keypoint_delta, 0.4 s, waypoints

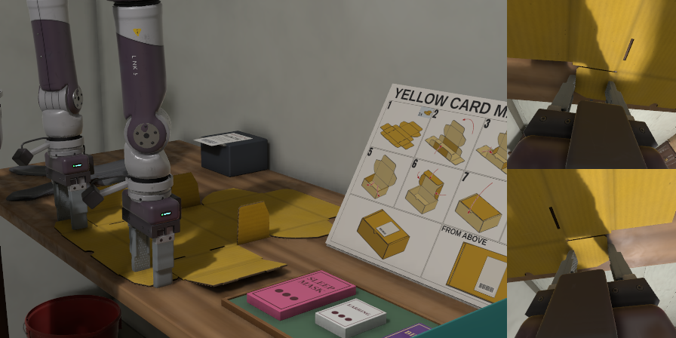R -160 461 1123, -2 100 4, 58 4 -81, 59. L -340 461 1377, 3 100 -4, 58 -5 -81, 58. Base. Camera 475, 0 26 97, 100 1 0

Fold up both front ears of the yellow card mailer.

R493501510497497501492502509 L496502507499498500505500493
